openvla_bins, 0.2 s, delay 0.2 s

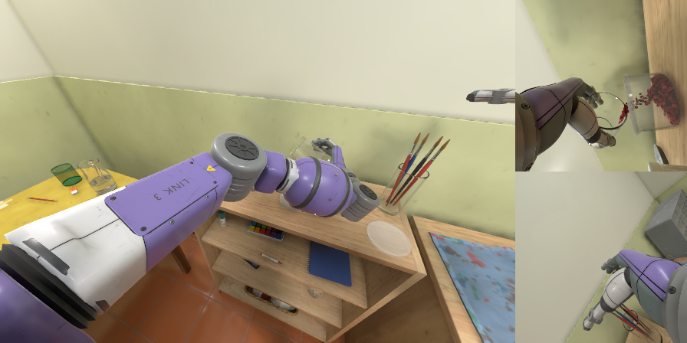R 375 -110 246, -7 -49 87, 100 -6 4, 96, tips 15 -12 123, 21 106 124, 4 106 125, -13 107 122. L 174 -53 567, -64 -30 71, -66 69 -30, 68, tips 15 -4 125, 21 -86 125, 4 -86 126, -12 -82 121. Camera 1367, 0 -79 -61

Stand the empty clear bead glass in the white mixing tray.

128 128 128 128 128 128 255 128 128 128 128 128 128 128 128 128 128 128 128 128 128 128 129 128 129 141 128 128 128 128 128 128 128 128 128 128 128 128
